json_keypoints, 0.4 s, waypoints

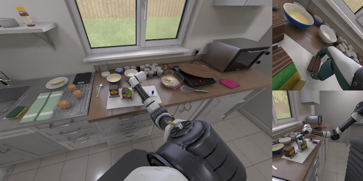R 557 -468 945, 1 1 -100, 88 -47 0, 57, tips 15 10 125, 24 82 125, 6 82 126, -9 40 63, -21 39 56. Base. Head -40 43. Camera 58 -58 1527, 55 -47 -69, -64 -77 0
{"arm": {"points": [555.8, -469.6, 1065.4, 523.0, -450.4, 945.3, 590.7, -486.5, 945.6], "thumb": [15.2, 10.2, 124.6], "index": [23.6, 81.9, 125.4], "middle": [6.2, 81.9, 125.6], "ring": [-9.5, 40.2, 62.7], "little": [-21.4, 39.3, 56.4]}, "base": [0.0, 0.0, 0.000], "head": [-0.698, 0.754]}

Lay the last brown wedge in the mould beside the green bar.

{"arm": {"points": [537.2, -478.0, 1131.0, 525.0, -441.3, 1013.4, 576.4, -474.2, 1013.7], "thumb": [15.2, 13.6, 124.6], "index": [23.6, 79.1, 125.4], "middle": [6.2, 79.8, 125.6], "ring": [-10.5, 41.2, 60.7], "little": [-21.4, 40.5, 55.2]}, "base": [0.0, 0.2, 0.000]}
